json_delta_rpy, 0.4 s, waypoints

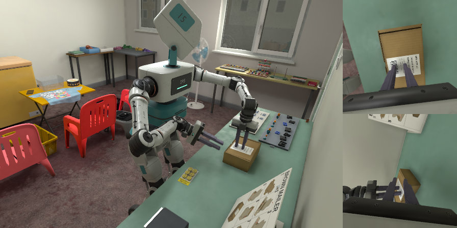R 442 -53 907, 87 35 -34, -32 -12 -94, 25. L 511 86 862, 1 0 -100, 100 3 1, 27. Base. Camera 764 -952 1520, -52 73 -44, 80 60 5

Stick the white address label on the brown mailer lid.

{"right": {"position": {"x": 0.5, "y": 0.0, "z": -1.2}, "rotation": {"roll": -0.1, "pitch": 0.1, "yaw": -0.2}}, "left": {"position": {"x": -0.6, "y": -0.5, "z": -9.1}, "rotation": {"roll": 0.0, "pitch": 0.4, "yaw": -0.1}}, "base": {"forward": 0.2, "left": -0.1, "turn_left": 0.0}}
